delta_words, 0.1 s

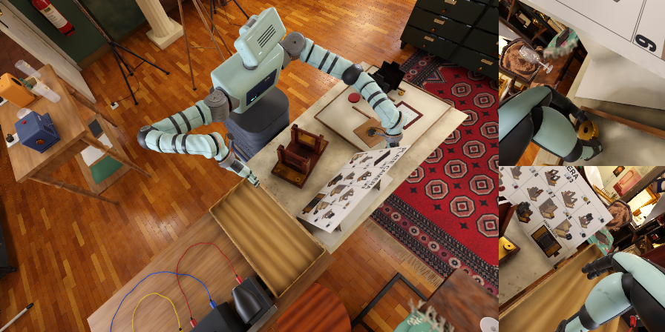R -168 783 313, 0 100 0, 77 0 -64, 81, tips 13 -10 103, 18 89 104, 3 90 105. L 426 1018 437, 0 100 0, -18 0 98, 17, tips 13 -18 105, 13 -60 106, 5 -36 62. Base. Camera 1037, -18 89 41, 98 20 0

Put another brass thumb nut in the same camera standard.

R right 0 L right 0 close 6t500496500i500505500m500500500 B500500500
